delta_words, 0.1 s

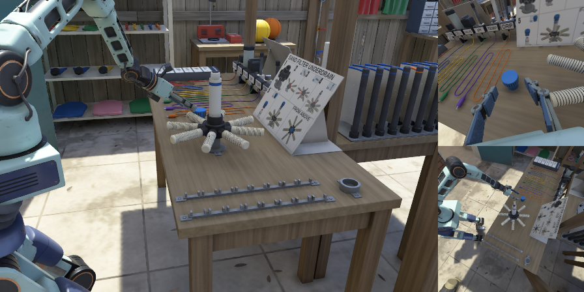R -124 443 1349, 62 60 51, 63 1 -78, 72. Base. Camera 534, 1 42 91, 100 -2 0

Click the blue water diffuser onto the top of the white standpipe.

R right 6 down 8 away 8 tipright 1 B500500500
